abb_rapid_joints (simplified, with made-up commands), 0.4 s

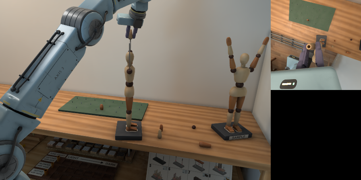R joints 27 40 10 37 -20 109 100, 670 -184 431, 34 27 -90, 47 -88 -9, 18. Torso joints 468. Camera -297 -430 541, 91 22 -34, 24 -97 2
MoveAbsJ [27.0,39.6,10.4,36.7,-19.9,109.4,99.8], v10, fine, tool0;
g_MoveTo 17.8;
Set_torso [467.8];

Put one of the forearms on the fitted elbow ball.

MoveAbsJ [27.9,37.9,10.8,41.9,-17.6,105.0,100.7], v60, fine, tool0;
g_MoveTo 12.0;
